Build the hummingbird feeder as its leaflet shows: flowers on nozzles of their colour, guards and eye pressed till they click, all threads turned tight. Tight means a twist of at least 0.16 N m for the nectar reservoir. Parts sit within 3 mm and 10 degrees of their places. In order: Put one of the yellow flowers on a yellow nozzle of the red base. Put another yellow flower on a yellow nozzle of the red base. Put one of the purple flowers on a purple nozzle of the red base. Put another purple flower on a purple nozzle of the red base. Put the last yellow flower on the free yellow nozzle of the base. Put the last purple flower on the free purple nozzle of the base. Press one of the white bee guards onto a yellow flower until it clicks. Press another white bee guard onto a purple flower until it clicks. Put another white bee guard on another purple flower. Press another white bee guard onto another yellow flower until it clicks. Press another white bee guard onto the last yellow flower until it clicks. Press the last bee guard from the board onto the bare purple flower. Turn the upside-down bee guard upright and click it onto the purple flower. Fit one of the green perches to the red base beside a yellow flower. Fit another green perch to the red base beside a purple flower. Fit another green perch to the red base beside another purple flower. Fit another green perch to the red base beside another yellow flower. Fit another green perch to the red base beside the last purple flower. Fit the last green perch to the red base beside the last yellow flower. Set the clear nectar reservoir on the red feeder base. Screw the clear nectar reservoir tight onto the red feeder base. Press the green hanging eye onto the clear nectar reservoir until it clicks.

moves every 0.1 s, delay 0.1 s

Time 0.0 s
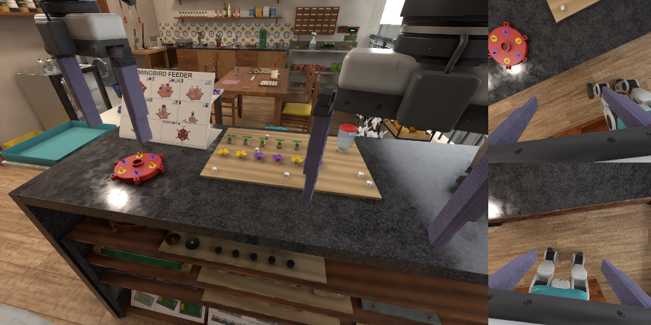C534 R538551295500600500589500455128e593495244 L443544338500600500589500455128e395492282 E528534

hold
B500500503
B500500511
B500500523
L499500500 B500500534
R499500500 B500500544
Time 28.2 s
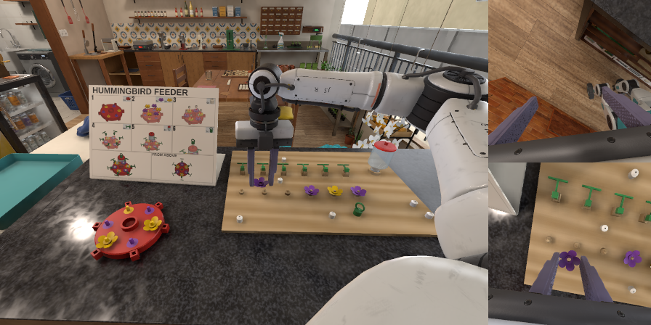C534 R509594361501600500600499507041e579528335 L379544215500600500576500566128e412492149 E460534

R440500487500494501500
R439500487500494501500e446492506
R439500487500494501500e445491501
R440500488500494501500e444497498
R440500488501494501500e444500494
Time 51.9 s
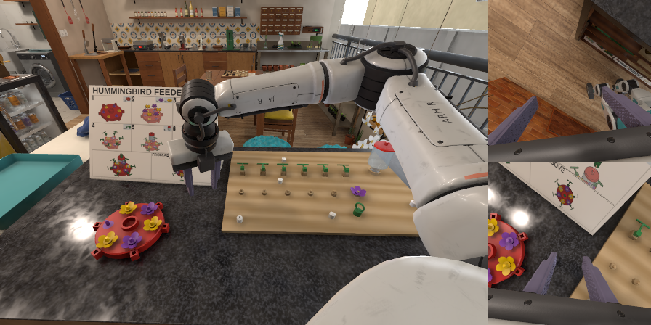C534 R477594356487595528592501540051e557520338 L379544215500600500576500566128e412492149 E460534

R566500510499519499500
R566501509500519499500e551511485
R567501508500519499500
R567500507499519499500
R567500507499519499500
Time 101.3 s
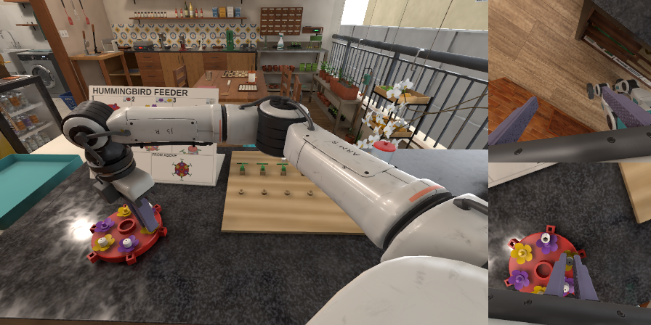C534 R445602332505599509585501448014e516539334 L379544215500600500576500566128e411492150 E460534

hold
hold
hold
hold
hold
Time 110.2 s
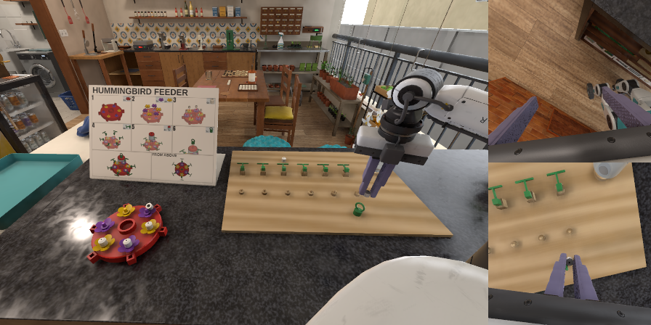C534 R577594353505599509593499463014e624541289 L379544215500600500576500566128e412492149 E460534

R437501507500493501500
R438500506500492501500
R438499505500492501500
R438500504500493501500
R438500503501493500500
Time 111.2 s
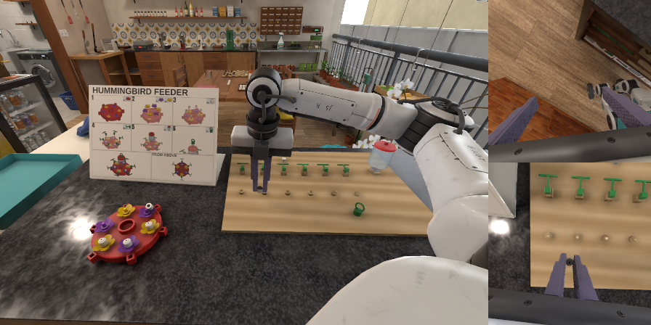C534 R508594356502600509599499490014e582541335 L379544215500600500576500566128e412492149 E460534

R438500496501493501500
R438499495501492501500
R438499494500492501500
R438500493500493501500e443495500
R438500492501493501500e444494495 Le500500500
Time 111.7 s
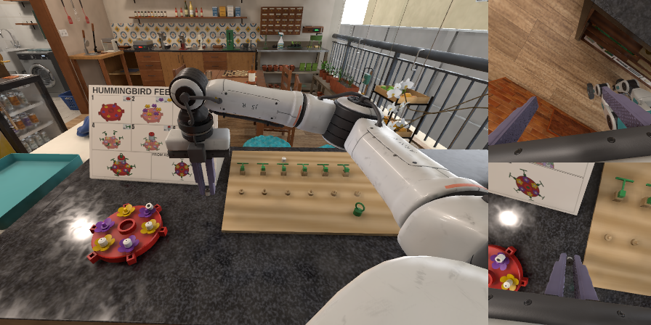C534 R474594352501600509600499504014e550541342 L379544215500600500576500566128e412493149 E460534

R438501492501493501500
R438500491501493501500
R438499491501493501500
R441500491501493501500
R445500492501493502500
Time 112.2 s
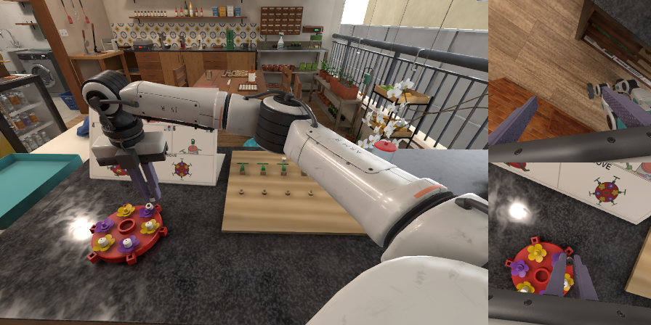C534 R440594347500600509599499516014e517538334 L379544215500600500576500566128e412492149 E460534

R460502495501495502500
R477504498501497501500
R490506501
R497508501
R500506501
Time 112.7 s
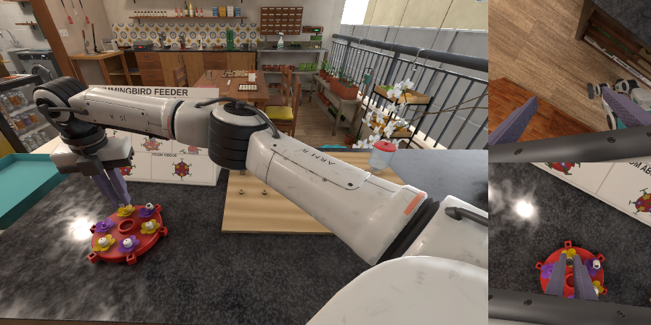C534 R425596344498600510597500523014e499537321 L379544215500600500576500566128e412492149 E460534

hold
hold
hold
R501503500
R501506501
R501507501
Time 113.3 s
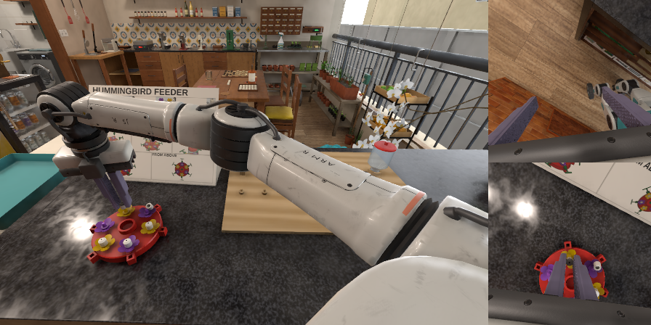C534 R425598344498599510597500523014e499538322 L379544215500600500576500566128e412492149 E460534

R500506500
R500505500
R500506500
R500507500
R500508500
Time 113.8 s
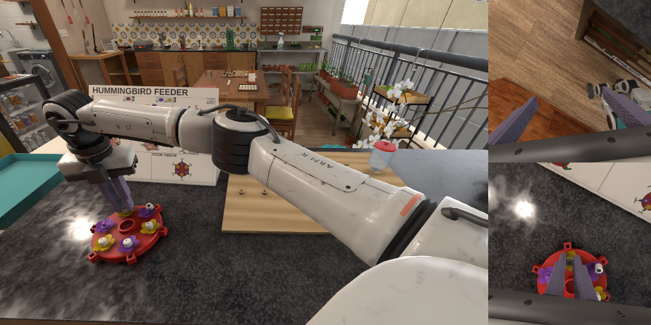C534 R425601344498599510597500523014e499540322 L379544215500600500576500566128e412492149 E460534

R500511500
R500513500
R500513501
hold
hold
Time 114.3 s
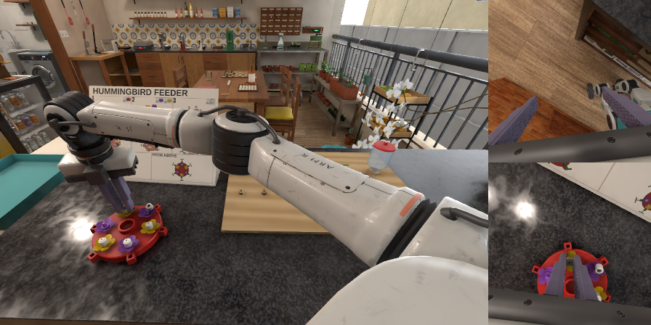C534 R424602345497599510597500523014e499540323 L379544215500600500576500566128e411493150 E460534

R500507500
R500502500499500499510
R500501500499500500506
hold
R500501500500500500500
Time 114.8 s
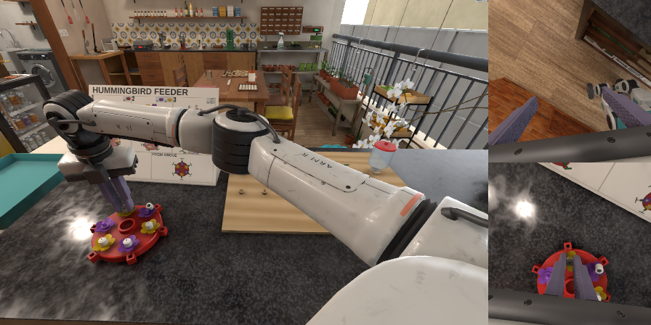C534 R425601344498600510597500523014e500540322 L379544215500600500576500566128e412492149 E460534

hold
hold
R500499500
R500494500
R501488500
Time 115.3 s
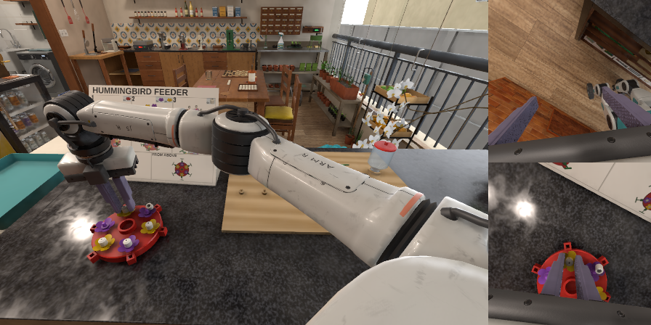C534 R425601344498600510597500523020e500540322 L379544215500600500576500566128e412492149 E460534

R504485501
R511485503500501500512
R525491507500503500500
R541497512500505500500
R552500515500506500500
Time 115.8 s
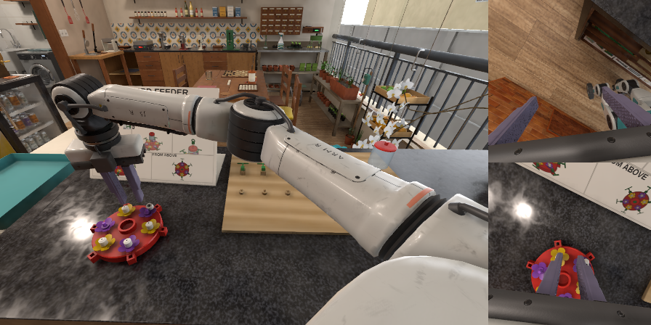C534 R433595347498599510598500520032e506537327 L379544215500600500576500566128e412492149 E460534

R557501517499507500500
R558501518499507499500
R558501520499507499500
R557501521499507499500
R556500523499507499500
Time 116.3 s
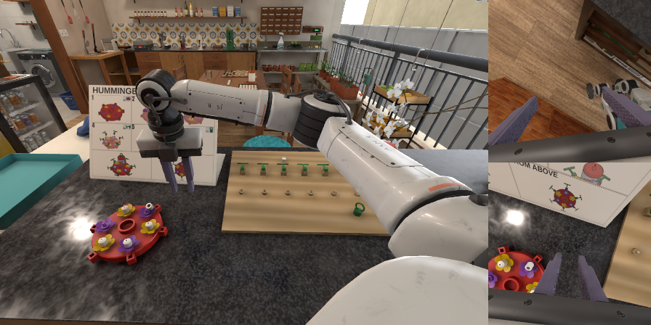C534 R463595357499599510600501507032e535539340 L379544215500600500576500566128e412492149 E460534

R554500525499507499500
R553501527500507499500
R552501529500507499500
R550500531500507500500
R548500534500507500500
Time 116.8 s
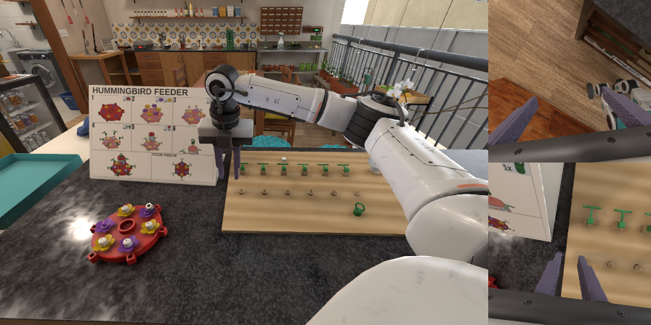C534 R493595372500599510600500494032e560540341 L379544215500600500576500566128e412492149 E460534

R548500536500507499500
R547500538500506499500
R545500539500506499500
R544500540500507500500
R543500541501507500500
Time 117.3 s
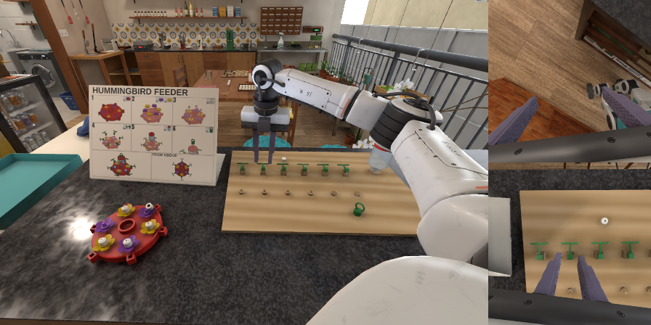C534 R518595393502600509598500482032e573541339 L379544215500600500576500566128e412492149 E460534

R540500539501506499500
R535500535501506499500
R523501524
R512501514501502500500
R504503506
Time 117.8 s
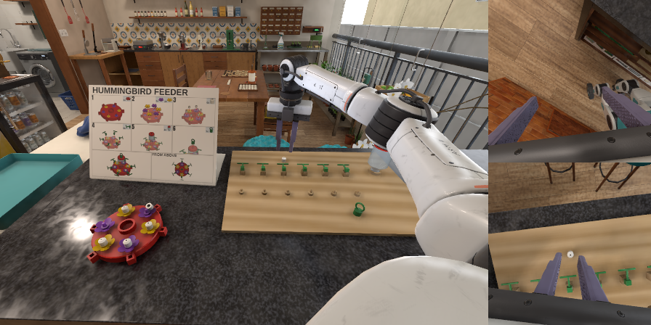C534 R536596410502600509596500472032e571540339 L379544215500600500576500566128e412492149 E460534

R500505502
hold
hold
R500501500
hold
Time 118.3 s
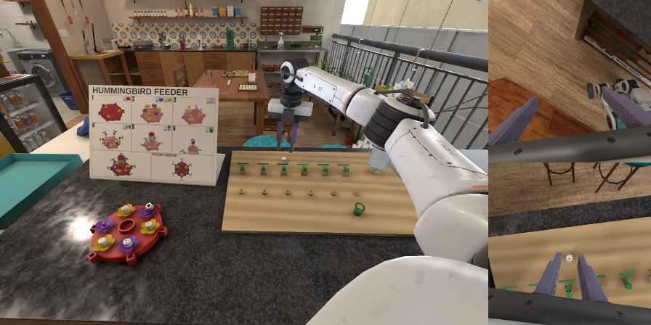C534 R536597411502600509596500472032e570540339 L379544215500600500576500566128e412492149 E460534

R500500500
hold
R500504499
R500511497
R500516497
R499518499
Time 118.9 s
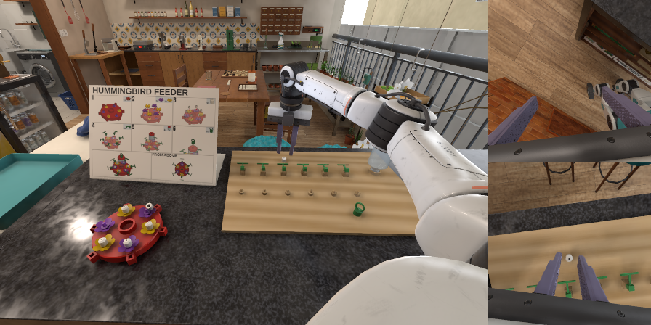C534 R537600410503600510596500472032e571541339 L379544215500600500576500566128e412492149 E460534

R499516500
R500511500
R500506500
hold
R500500500
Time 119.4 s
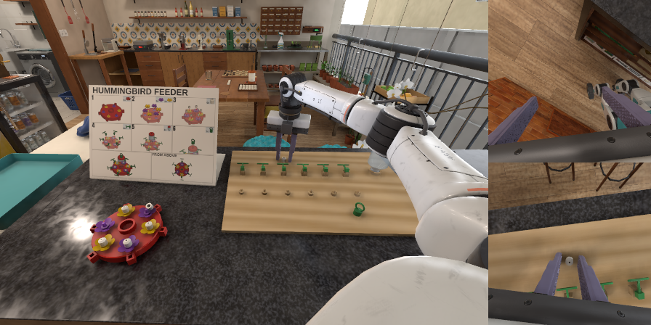C534 R536606410503600509596500472032e572544339 L379544215500600500576500566128e412492149 E460534

R500499500500500500468
hold
hold
R500500500
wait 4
R500494500
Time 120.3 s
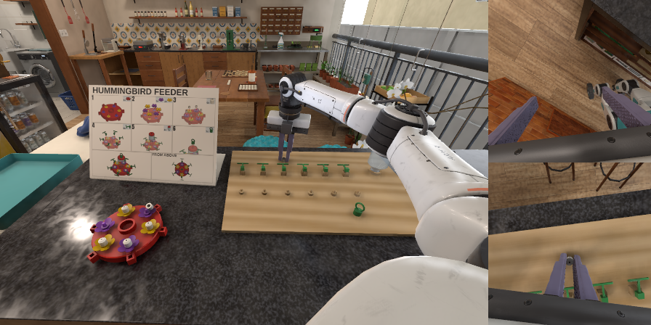C534 R536606410502600509596500472014e572544339 L379544215500600500576500566128e412492149 E460534

R499487499
R494476494500499500500
R488470486500497499500
R476477474500494499500
R465489463500492500500
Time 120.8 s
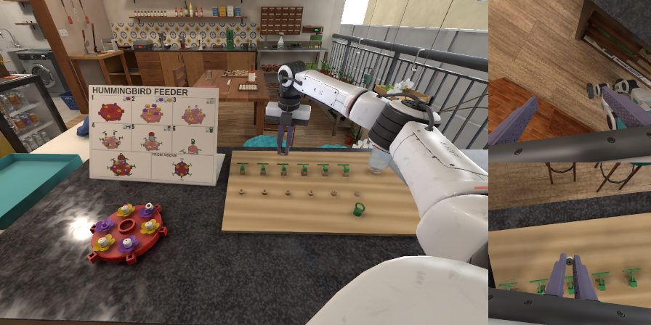C534 R534597407503599510596500474014e573541339 L379544215500600500576500566128e412492149 E460534

R458497457499491500500e504498498
R455500456498491500500
R453500456498490501500
R453501457499490501500
R452501458499490500500
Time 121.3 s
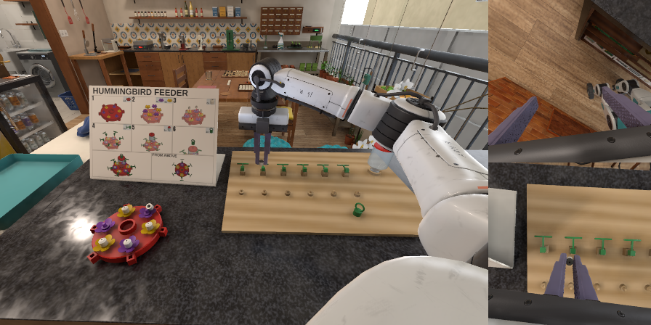C534 R512594385501599511600500490014e573541338 L379544215500600500576500566128e412492149 E460534

R451501460499490500500
R450500462499490500500
R449500464500490501500e464497505
R448500467500490501500e461496503
R446500468500490501500
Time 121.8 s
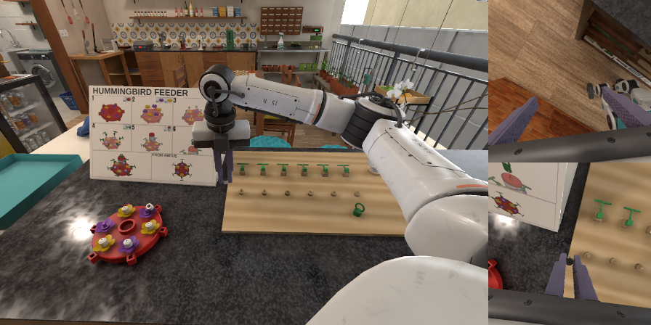C534 R485594363500599510600499509014e557541341 L379544215500600500576500566128e412493149 E460534

R445500470499490500500
R444500472500490500500
R444500474500490501500
R443500476500490501500
R442500477500490501500
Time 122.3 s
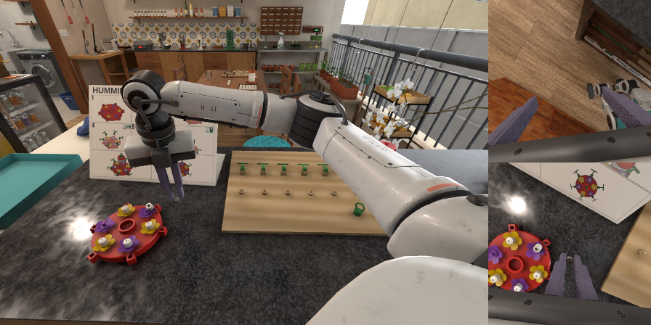C534 R455594347498600509596499528014e530539339 L379544215500600500576500566128e412492149 E460534

R441500478501490501500
R442500480501491501500
R447500482501492501500
R461502487501494501500
R476504493501496501500
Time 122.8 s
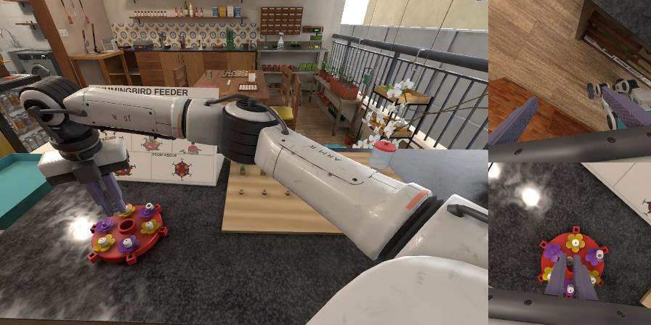C534 R424594334497600508590499544014e500537322 L379544215500600500576500566128e412492149 E460534

R490507499
R497509501500499501500
R500506501
hold
hold
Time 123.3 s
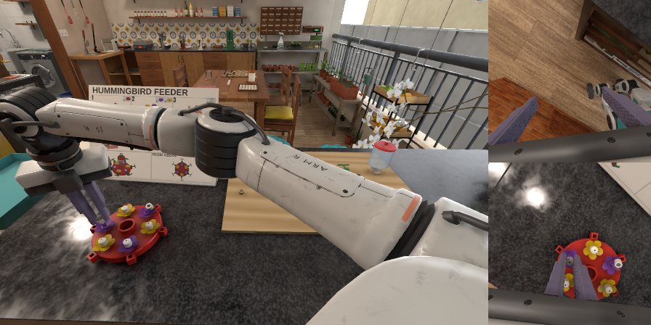C534 R417597332495600509588500548014e495538317 L379544215500600500576500566128e412492149 E460534

hold
R500503500
R500506500
R500507500
R500506500
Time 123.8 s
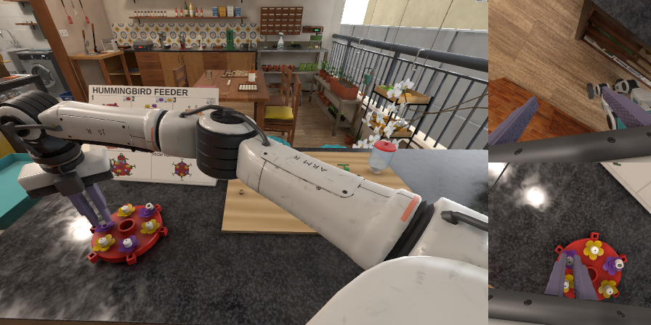C534 R417599332496600509588500548014e495539317 L379544215500600500576500566128e412492149 E460534

R500505500
R500505501
R499507501
R499508500
R500511500
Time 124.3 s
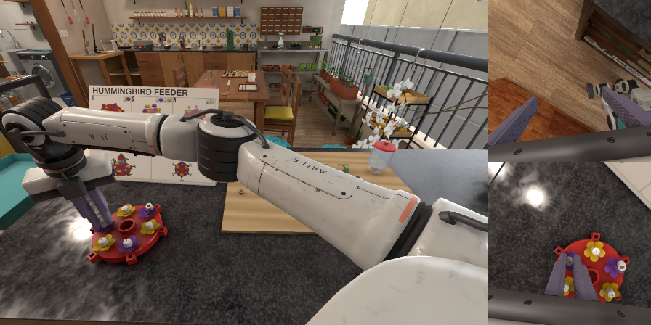C534 R417601333495599509588500548014e495540318 L379544215500600500576500566128e411492149 E460534

R500513500
R500513501
hold
hold
R500507500
R500502500499500499510
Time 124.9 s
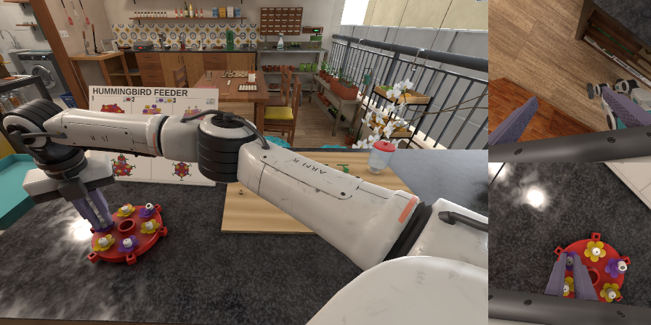C534 R417601333495599509588500548014e494540318 L379544215500600500576500566128e411493150 E460534

R500501500499500500506
R500500500500500500500
hold
hold
hold
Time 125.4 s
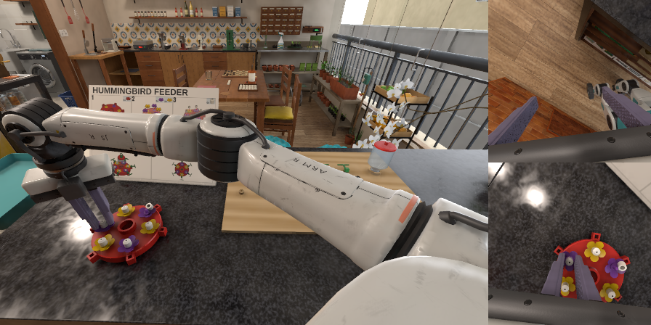C534 R417601332495599509588500548020e495540318 L379544215500600500576500566128e412492149 E460534

R500499500
R500493500
R501486500500501500508
R505481503499504500500
R511480507497508499500
R524487515493517497500
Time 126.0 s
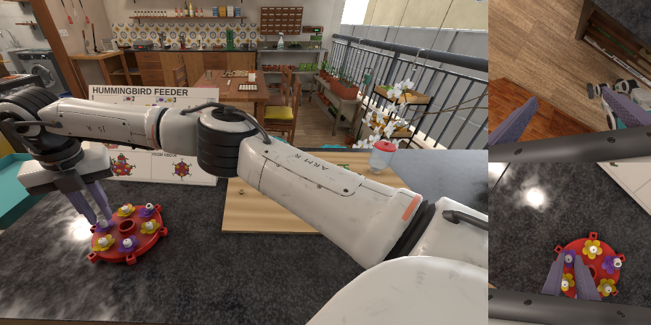C534 R418596333496600508589500546020e495537318 L379544215500600500576500566128e412492149 E460534

R537496523489526496500
R541500526487530497500
R539501524487528499500
R528501517491520500500
R516501509495511499500
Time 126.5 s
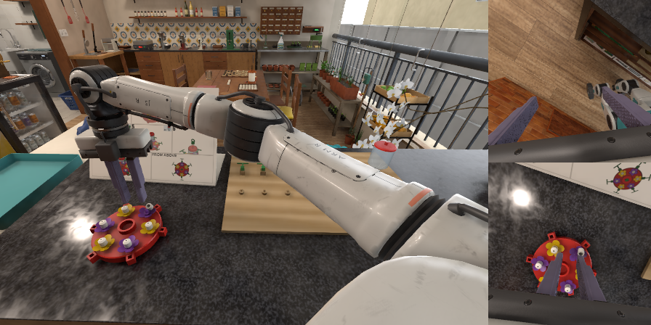C534 R436593344500599490600501502028e507537327 L379544215500600500576500566128e412492149 E460534

R505503503498505499500
R501506501
R500505500500500500500
hold
hold
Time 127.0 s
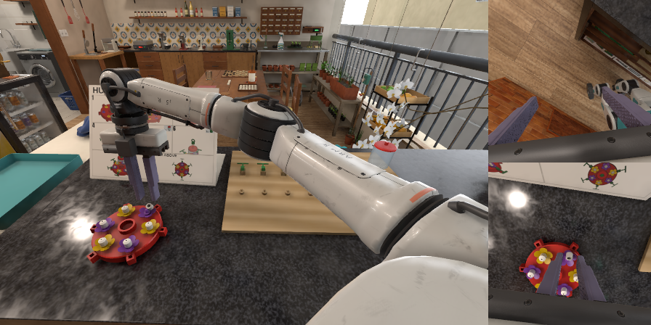C534 R440594347499599485600500491028e510539330 L379544215500600500576500566128e412492149 E460534

R500505500
R500510500
R500513500
R500513500
R500510500
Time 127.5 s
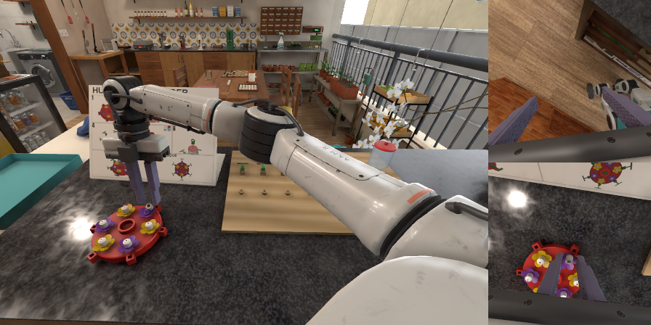C534 R440599347499599485600500491028e510541330 L379544215500600500576500566128e412492149 E460534

R500506500
hold
hold
R500500500500500500472
hold
hold
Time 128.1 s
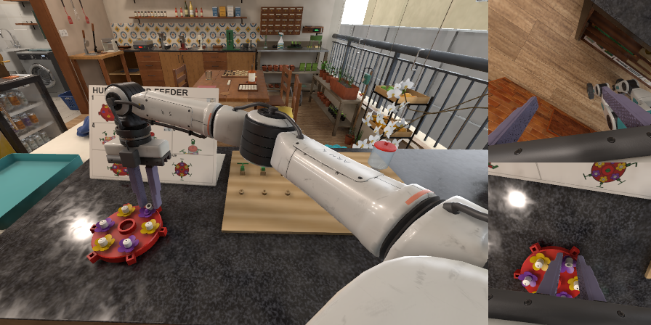C534 R440601347499599485600500491028e511542330 L379544215500600500576500566128e412492149 E460534

hold
hold
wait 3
R500494500
R500487500
R502481501502499500500
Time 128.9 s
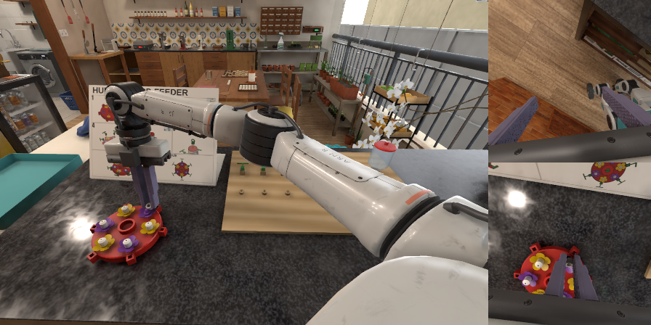C534 R440600347499599485600500491014e511542330 L379544215500600500576500566128e412492149 E460534

R505481502506497500500
R510488504512495499500
R514496506516492499500
R516500507519491499500
R516500507521490500500
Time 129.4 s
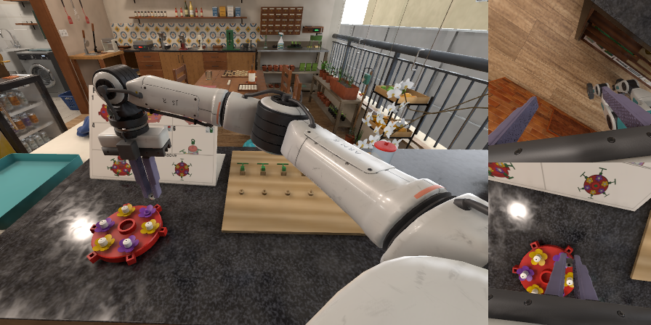C534 R444593349500600502600500499014e517538334 L379544215500600500576500566128e412492149 E460534

R516499508522490501500
R516498508521490502500
R516498507521490502500
R515498506521490503500
R514497506521490504500
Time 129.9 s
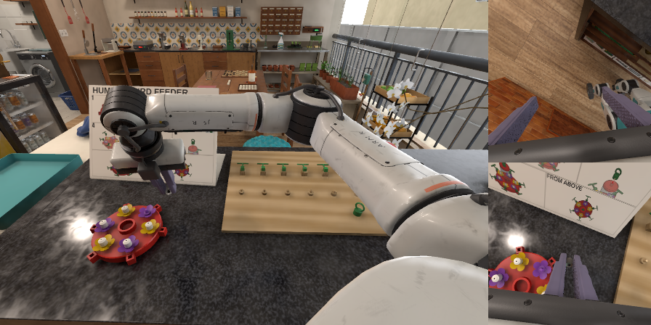C534 R453592353492591542598500518014e532536339 L379544215500600500576500566128e412492149 E460534

R514497506520490505500
R514501505520490506500
R512508504518491506500
R509521503513494505500
R505532502508496503500
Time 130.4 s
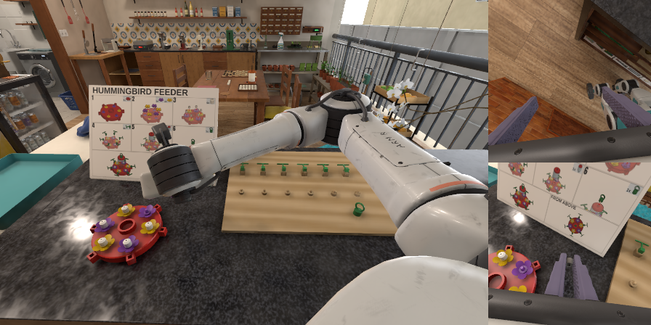C534 R460593356473567569593500537014e546539341 L379544215500600500576500566128e412492149 E460534

R502528500504498502500
R501518500
R500508500
hold
R500500500
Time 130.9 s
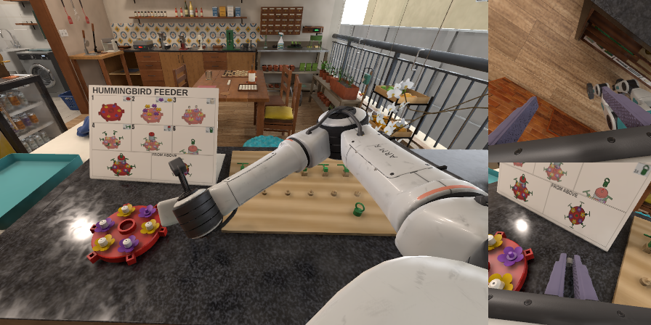C534 R462605356468561573592500540014e548546341 L379544215500600500576500566128e412492149 E460534

hold
R500500500
R500503500
R500506500
R500506500
R500505500
R500504500
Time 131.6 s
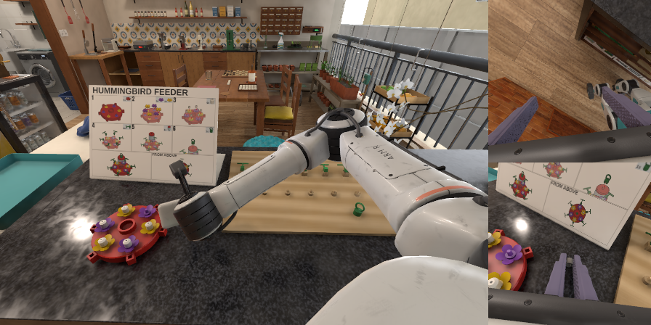C534 R462606356468561573592500540014e547547341 L379544215500600500576500566128e412492149 E460534

R500502500500500500513
hold
hold
hold
hold
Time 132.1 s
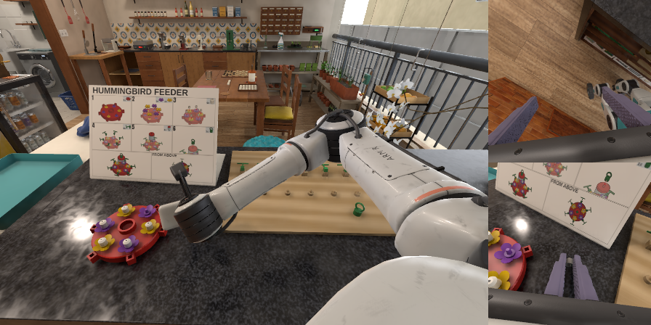C534 R462607356468561573592500540024e547547341 L379544215500600500576500566128e412492149 E460534

R500500500
R500499500
R500497500
R500495500
R500495500498500499500
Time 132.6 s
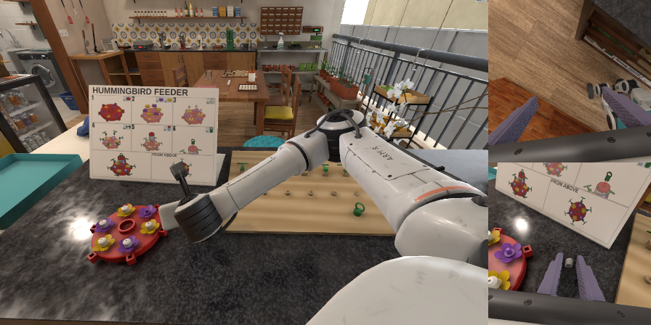C534 R462607356468561573592500540027e547547341 L379544215500600500576500566128e412492149 E460534

R500497500494500497500
R500498501486500493500
R500499501477500490500
R501501501471500488500
R500502500468500487500
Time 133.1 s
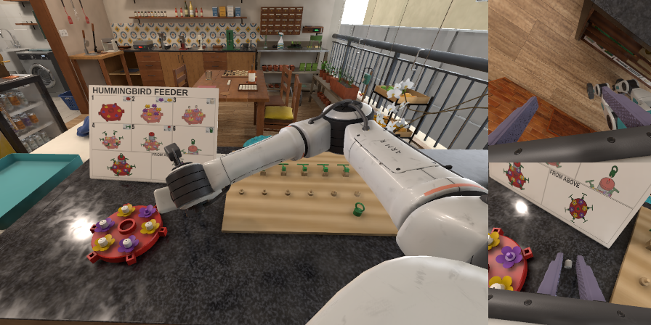C534 R462605357475577559592499540027e549542342 L379544215500600500576500566128e412492149 E460534

R499503499467500486500
R499503499467500487500
R500502499470500488500
R500501499474500489500
R500500499482500493500
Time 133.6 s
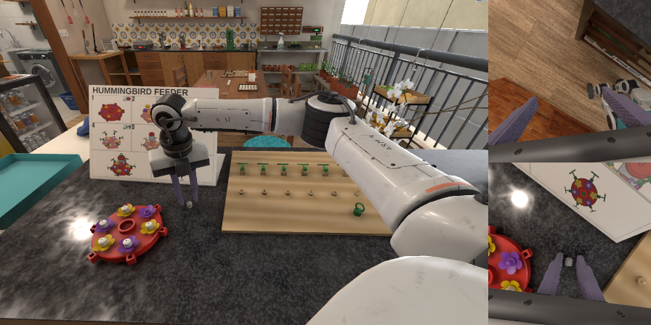C534 R462606357499600504592500540027e536540340 L379544215500600500576500566128e412492149 E460534

R500500500490500496500
R501500501496500498500
hold
hold
R500503501
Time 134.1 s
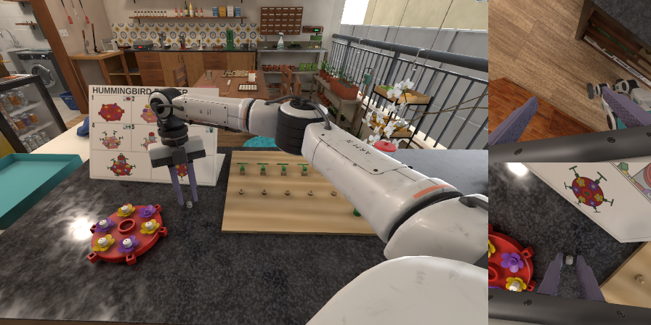C534 R462606356507599484592500540027e526541338 L379544215500600500576500566128e412492149 E460534

R500506501
R501508500
R501506500
R500504500
hold
